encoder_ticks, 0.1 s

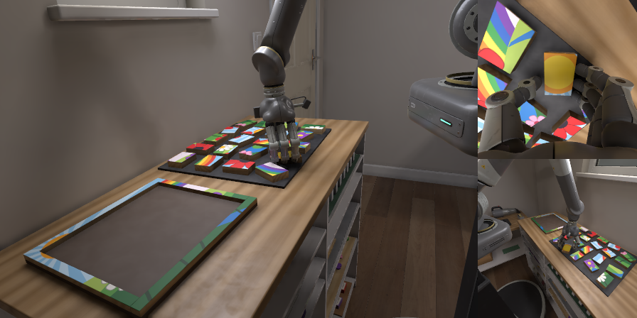R joints 41 40 1 114 -13 35 -145, 417 -310 33, -6 2 -100, -17 98 3, 59, tips 0 -42 176, 30 40 178, 0 40 178, -30 40 178. Torso joints 844. Base. Camera 448 625 385, 10 -93 -36, -99 -7 -8
2513,2500,2059,3340,1898,2449,393,59,0,-42,176,30,40,178,0,40,178,-30,40,178,844,0,0,2048

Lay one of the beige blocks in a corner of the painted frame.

2513,2499,2059,3341,1898,2448,394,53,0,-38,176,30,36,178,0,36,178,-30,36,178,844,0,0,2048
